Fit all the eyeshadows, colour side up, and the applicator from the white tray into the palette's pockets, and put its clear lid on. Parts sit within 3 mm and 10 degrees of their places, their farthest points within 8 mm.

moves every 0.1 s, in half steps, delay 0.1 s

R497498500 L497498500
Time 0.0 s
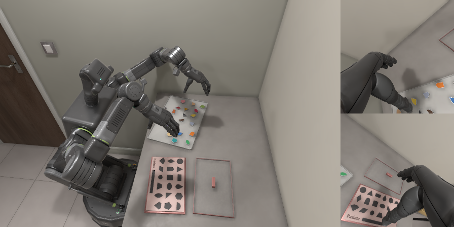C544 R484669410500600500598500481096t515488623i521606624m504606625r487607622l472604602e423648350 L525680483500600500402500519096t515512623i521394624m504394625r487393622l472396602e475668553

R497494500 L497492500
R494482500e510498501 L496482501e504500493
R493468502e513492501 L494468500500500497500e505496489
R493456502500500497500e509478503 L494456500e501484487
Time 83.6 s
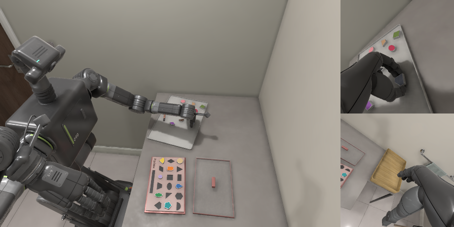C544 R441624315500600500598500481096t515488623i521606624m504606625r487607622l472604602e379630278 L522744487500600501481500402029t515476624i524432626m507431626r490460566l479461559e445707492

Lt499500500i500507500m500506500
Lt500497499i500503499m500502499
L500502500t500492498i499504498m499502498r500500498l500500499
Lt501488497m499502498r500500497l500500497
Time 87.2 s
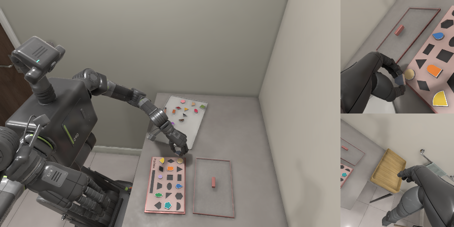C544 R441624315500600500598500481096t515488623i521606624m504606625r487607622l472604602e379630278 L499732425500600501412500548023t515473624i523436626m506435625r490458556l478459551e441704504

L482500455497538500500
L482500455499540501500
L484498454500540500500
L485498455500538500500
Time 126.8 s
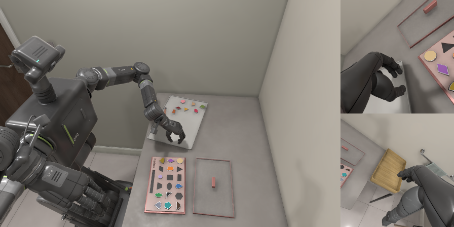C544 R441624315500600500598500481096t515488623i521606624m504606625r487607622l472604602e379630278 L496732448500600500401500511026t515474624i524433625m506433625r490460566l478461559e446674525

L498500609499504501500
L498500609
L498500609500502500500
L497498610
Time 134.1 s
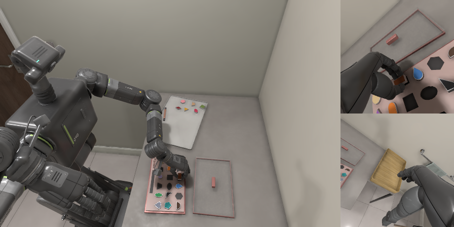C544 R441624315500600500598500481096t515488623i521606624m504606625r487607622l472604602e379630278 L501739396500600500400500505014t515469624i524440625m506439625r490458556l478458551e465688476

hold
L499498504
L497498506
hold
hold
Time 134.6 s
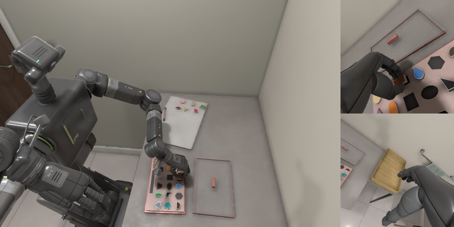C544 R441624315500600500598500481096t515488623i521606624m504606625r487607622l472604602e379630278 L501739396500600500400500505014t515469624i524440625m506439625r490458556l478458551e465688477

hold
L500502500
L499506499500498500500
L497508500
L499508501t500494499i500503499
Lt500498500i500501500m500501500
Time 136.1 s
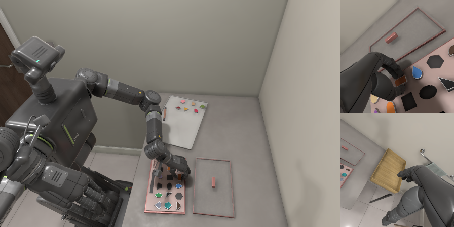C544 R441624315500600500598500481096t515488623i521606624m504606625r487607622l472604602e379630278 L501741396500600500400500504022t515473624i524436626m506436626r490458556l478458551e464689476

hold
L500488503500504500500t500507500i500493500m500494500r500501502l500501501
L500476506500510500500t500510500i499489500m500492500r500501504l501503503
L503464523500516500500t500506500i500492500l501502505
L504464545500520500500t500501500i500497500r500501506l500501503
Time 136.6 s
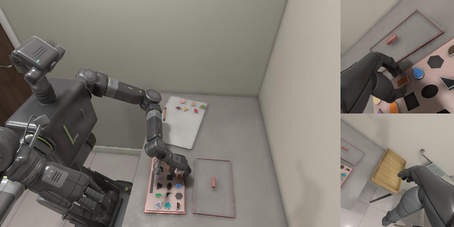C544 R441624315500600500598500481096t515488623i521606624m504606625r487607622l472604602e379630278 L501738397500600501400500509036t515480624i523428626m506430626r490459559l479460553e465688477

L507470573499522501500l500500502e495468589
L509480597499522501500r500501505l500500502e484466609
L511488610500522500500r500500502e471466617
L511494613500524500500r500500502e461466615
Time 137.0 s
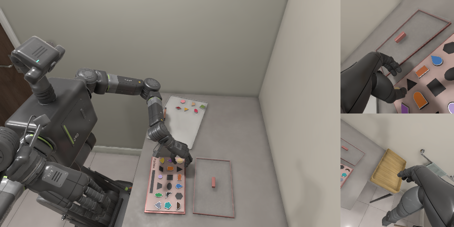C544 R441624315500600500598500481096t515488623i521606624m504606625r487607622l472604602e379630278 L503733413500600500403500524037t515479624i524427626m506428626r490460565l478461557e464682494

L511496616500524500500l500500502e451462611
L511498616500522500500e447456604
L511498616500522500500
L512500614499522501500l501500501
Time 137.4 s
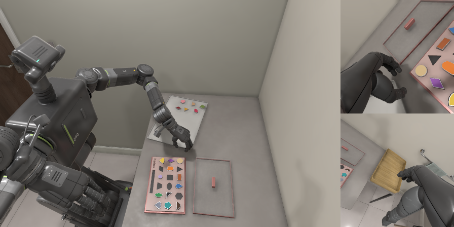C544 R441624315500600500598500481096t515488623i521606624m504606625r487607622l472604602e379630278 L505732436500600500408500539037t515479624i524427626m506428626r490460566l478461559e454674517

L512500617499522501500
L512500617500522500500
L512500617500522500500
L512498614500522500500
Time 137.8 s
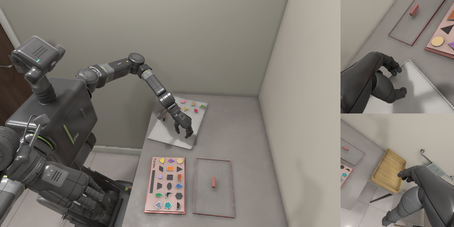C544 R441624316500600500598500481096t515488623i521606624m504606625r487607622l472604602e379630278 L507732460500600500415500553037t515479624i524427626m506428626r490460566l479461559e442665532

L512498614500522500500
L512500614500524500500
L512500614500524500500
L512500614500524500500
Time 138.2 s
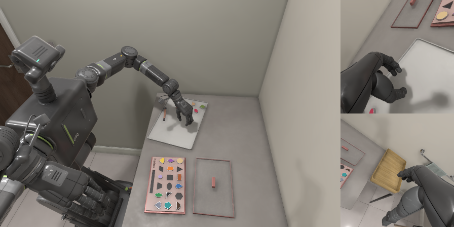C544 R441624316500600500598500481096t515488623i521606624m504606625r487607622l472604602e379630278 L510732483500600500425500566037t515479624i524427626m506428626r490460566l479461559e432659540

L511500613500524500500
L511502610500524500500
L512508603500524500500
L510516593500524500500
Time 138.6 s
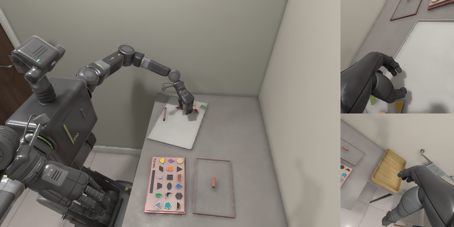C544 R441624316500600500598500481096t515488623i521606624m504606625r487607622l472604602e379630278 L512733504500600500435500576037t515479624i524427626m506428626r490460566l479461559e428658542

L509526572500524500500e527516484
L505530549500522500500
L503526525501518499500
L500522508503514500500
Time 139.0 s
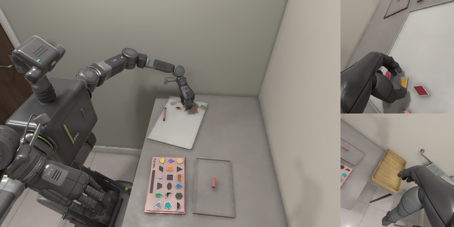C544 R441624316500600500598500481096t515488623i521606624m504606625r487607622l472604602e379630278 L513737520500600499448501585037t515479624i524427626m506428626r490460566l479461559e432661539

hold
L500502497500504500500
hold
L500500500500500500500
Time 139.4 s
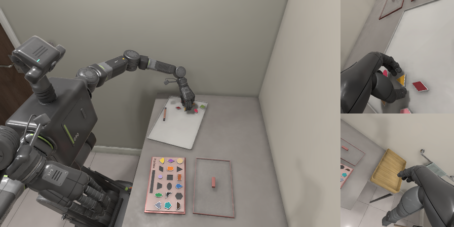C544 R441624316500600500598500481096t515488623i521606624m504606625r487607622l472604602e379630278 L513740521500600499454501589037t515479624i524427626m506428626r490460566l479461559e435663537

hold
L499502499
L500508500500498500500
L501514499
L501516499
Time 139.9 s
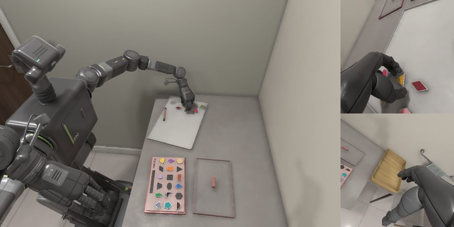C544 R441624316500600500598500481096t515488623i521606624m504606625r487607622l472604602e379630278 L513741521500600499454501589037t515479624i524427626m506428626r490460566l479461559e435664537

L500512497
hold
hold
Lt500497500i500504500m500503500
Lt500495500i500506500m500506500
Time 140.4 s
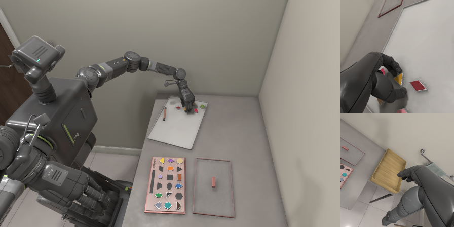C544 R441624316500600500598500481096t515488623i521606624m504606625r487607622l472604602e379630278 L513744521500600499453501588037t515479624i524427626m506428626r490460566l479461559e435665536

Li500506500
L501502499t500495500i500506500m500506500
Lt500494500i500506500m500506500
Li500506500m500506500
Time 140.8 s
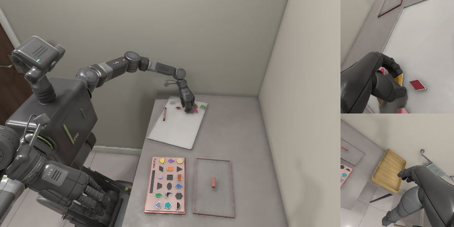C544 R441624316500600500598500481096t515488623i521606624m504606625r487607622l472604602e379630278 L513744521500600500453500588028t515477625i524434626m506434626r490460566l479461559e435665536

L500502497500500500500t500497499i500502499m500501499
Lt500493499i499502499m500502499r500500499l500500499
Lt500493498r500500497l500500498
Lt500492498i500503499m500503499l500500497
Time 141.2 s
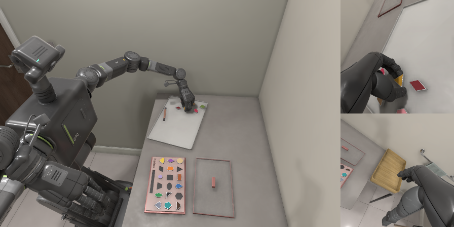C544 R441624316500600500598500481096t515488623i521606624m504606625r487607622l472604602e379630278 L513744521500600500453500588026t515478625i524437625m506436625r490460566l479461559e435665536

Lr500500497
hold
Lr500499498l500499498
hold
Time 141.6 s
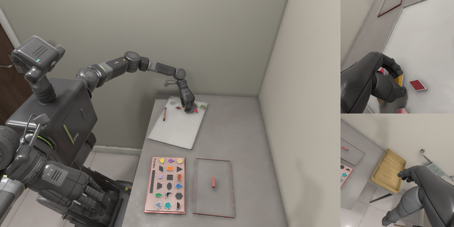C544 R441624316500600500598500481096t515488623i521606624m504606625r487607622l472604602e379630278 L513744521500600500453500588025t515477624i524437625m506437625r490459562l479460556e435665537

L501496499
L501488499
L500472494
L498456487
L496450463t502493499
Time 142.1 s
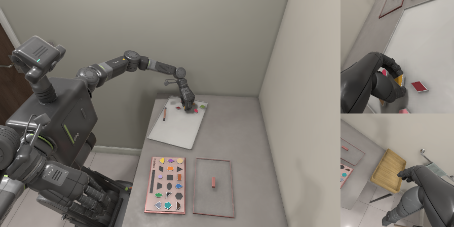C544 R441624316500600500598500481096t515488623i521606624m504606625r487607622l472604602e379630278 L513741520500600500453500588025t515477624i524437625m506436625r490459561l479460555e435664537

L493456435
L488470411
L487482398
L487492393
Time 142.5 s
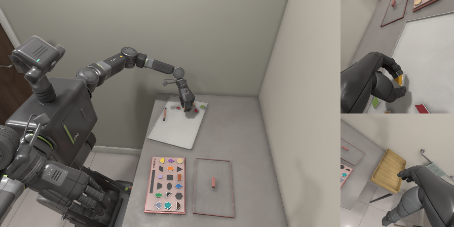C544 R441624316500600500598500481096t515488623i521606624m504606625r487607622l472604602e379630278 L512733507500600500453500588025t516477624i524437625m506436625r490459561l479460555e432660540

L487496393e515498493
L487496393
L487496393
L485498391
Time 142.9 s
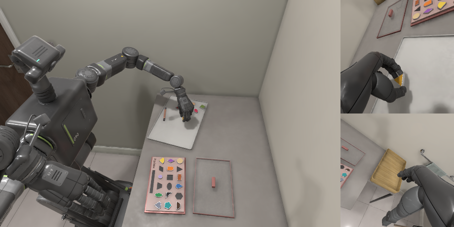C544 R441624316500600500598500481096t515488623i521606624m504606625r487607622l472604602e379630278 L509732488500600500453500588025t516476624i524437625m506436625r490459561l479460555e434660539

L487498393
L487500393500502500500
L487500393e542512468
L487498393e546508464
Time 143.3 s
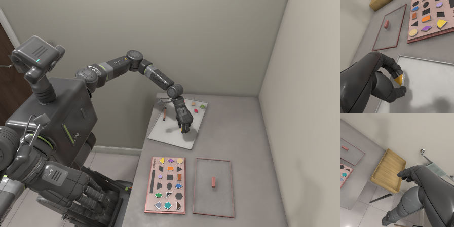C544 R441624316500600500598500481096t515488623i521606624m504606625r487607622l472604602e379630278 L507732466500600500453500588025t516476624i524437625m506436625r490459561l479460555e440662534

L487498393e549510458
L487498393
L487498393
L485498394
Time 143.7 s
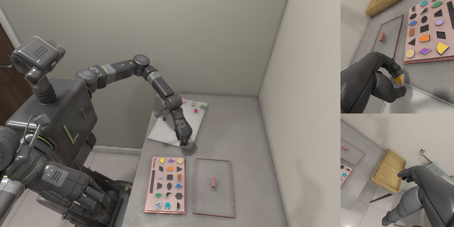C544 R441624315500600500598500481096t515488623i521606624m504606625r487607622l472604602e379630278 L504733443500600500454500589025t516476624i524437625m506436625r490459561l479460555e450665526

L485500394
L487504398
L488508408e538518434
L490516424
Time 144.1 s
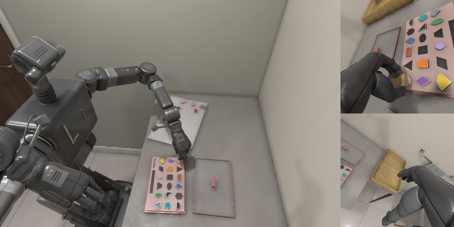C544 R441624315500600500598500481096t515488623i521606624m504606625r487607622l472604602e379630278 L501733419500600500454500589025t516476624i524437625m506436625r490459561l479460555e459669513

L493524446499502499500
L495528470
L497518489
L497510500
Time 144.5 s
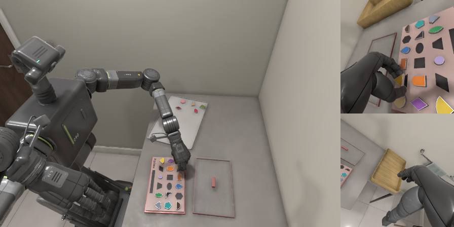C544 R441624315500600500598500481096t515488623i521606624m504606625r487607622l472604602e379630278 L500738409500600500455500589025t516476624i524437625m506436625r490459561l479460555e464673503

hold
hold
hold
L500500500t500493499
L501504499
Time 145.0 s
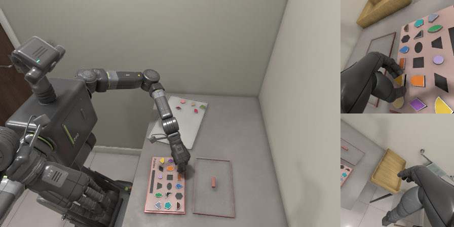C544 R441624315500600500598500481096t515488623i521606624m504606625r487607622l472604602e379630278 L500739409500600500454500589025t516476624i524437625m506436625r490459561l479460555e463674503

L500506500
L499506501t500495499
L499504501t500498500i500501500m500501500
Lt500501500i500499500m500499500
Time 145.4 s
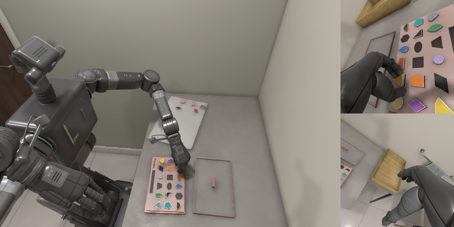C544 R441624315500600500598500481096t515488623i521606624m504606625r487607622l472604602e379630278 L500740409500600500455500589025t516477624i524437625m506436625r490459561l479460555e463675502

Lt500501500i500498500m500498500
Lt500502500i500498500m500498500
Lt500503500i500497500m500497500
Lt500503500i500497500
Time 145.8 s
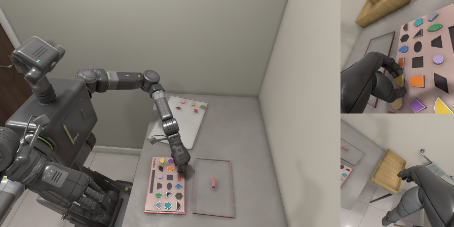C544 R441624315500600500598500481096t515488623i521606624m504606625r487607622l472604602e379630278 L500741409500600500455500589028t515478625i524435625m506435626r490459561l479460555e463675502

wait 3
Lt500499500
Lt500498500
hold
hold
L500488503500492500500t500497500i499500500r500501505l500501505
L501474504500484500500t500496500m500499500l500501504
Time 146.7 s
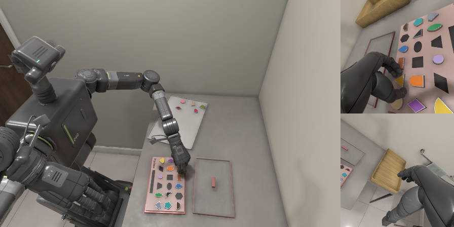C544 R441624315500600500598500481096t515488623i521606624m504606625r487607622l472604602e379630278 L500741409500600500455500589032t515479625i524432625m506432626r490459561l479460555e463675502

L506464523500478500500l500501504
L512464545500474500500
L520472572500470500500
L524482593500470500500e469478561
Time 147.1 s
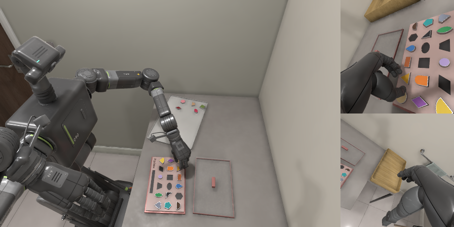C544 R441624315500600500598500481096t515488623i521606624m504606625r487607622l472604602e379630278 L501736411500600500444500583029t516476625i523432625m506432626r490460566l478461559e462674506

L528490607500470500500
L529494608500470500500
L529498608500470500500
L529500608500470500500
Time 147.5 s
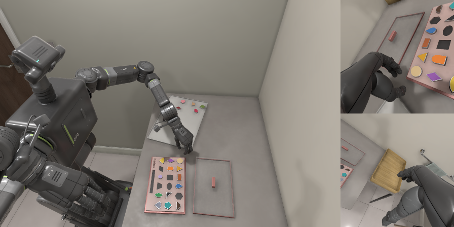C544 R441624315500600500598500481096t515488623i521606624m504606625r487607622l472604602e379630278 L507732433500600500426500567028t516475625i523432625m506431626r490460566l478461560e454670519

L530500610500470500500
L530500607501470501500
L530498607501470501500e465476536
L530498607500472500500e470474532
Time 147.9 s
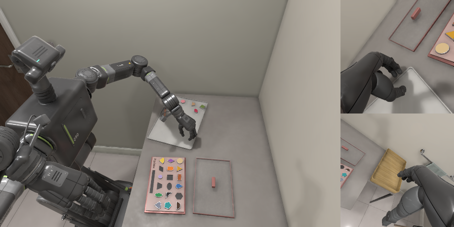C544 R441624315500600500598500481096t515488623i521606624m504606625r487607622l472604602e379630278 L513732455500600500413500550028t516475625i523432625m506431626r490460566l478461560e446667529

L532498611500470500500
L530500610500470500500
L529498608500470500500
L529500608501470499500
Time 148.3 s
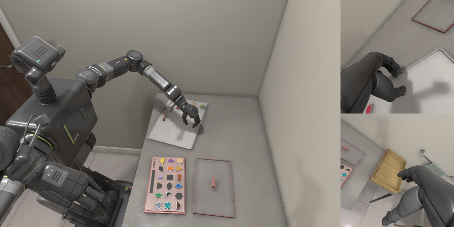C544 R441624316500600500598500481096t515488623i521606624m504606625r487607622l472604602e379630278 L519732477500600499405500531028t516475625i523432625m506431626r490460566l478461560e439662535

L530500607501470499500
L530502604500470500500
L529508600501470501500
L526516591501470501500
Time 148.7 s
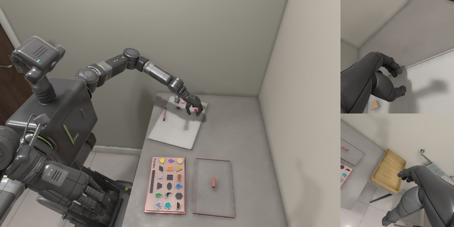C544 R441624316500600500598500481096t515488623i521606624m504606625r487607622l472604602e379630278 L525732499500600499400500510028t516475625i523432625m506431626r490460566l478461560e435661538

L518524570501470499500
L514530549501472499500
L508528524501476499500
L503520508500480500500
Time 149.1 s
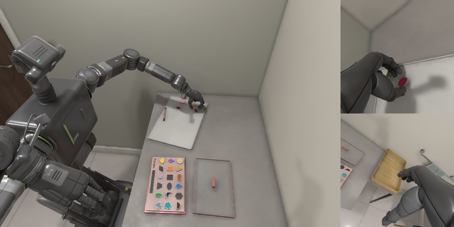C544 R441624316500600500598500481096t515488623i521606624m504606625r487607622l472604602e379630278 L529736514500600500400500491028t516475625i523432625m506431626r490460566l478461560e435662537

L500510500
Le506496497
hold
hold
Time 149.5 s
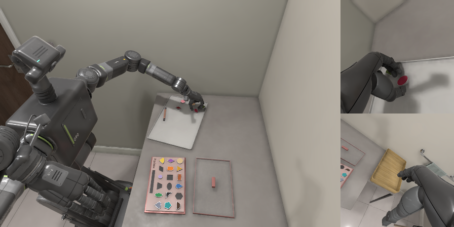C544 R441624316500600500598500481096t515488623i521606624m504606625r487607622l472604602e379630278 L530741516500600500402500480028t516475625i523432625m506431626r490460566l478461560e436664536

hold
L500498500
hold
L500498497
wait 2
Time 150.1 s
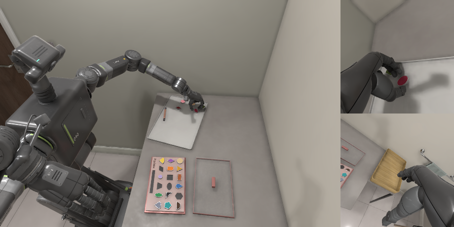C544 R441624316500600500598500481096t515488623i521606624m504606625r487607622l472604602e379630278 L530740516500600500402500480028t516475625i523432625m506431626r490460566l478461560e437663536

hold
L501506499500496500500
L503512500500492500500
L503516500
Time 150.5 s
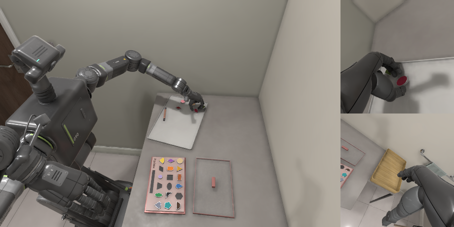C544 R441624316500600500598500481096t515488623i521606624m504606625r487607622l472604602e379630278 L530741515500600500402500479028t516475625i523432625m506431626r490460566l478461560e437663536

L500514500t499497500i500503500m500504500
Lt499495500i500505500m500506500
L500504500t500495500i500505500
Lt500495500i500505500m500506500
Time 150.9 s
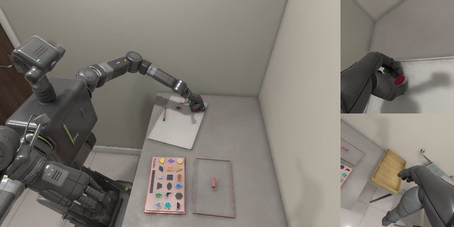C544 R441624316500600500598500481096t515488623i521606624m504606625r487607622l472604602e379630278 L530744516500600500403500477022t515472625i523435625m506435626r490460566l478461560e438665535

Lt500498500i500505500m500506500
Lt500500499i500501500m500504500
Lt500494498i500502499m500503498r500500499
Lt501489497i499503498m500504497r500500497l501499498
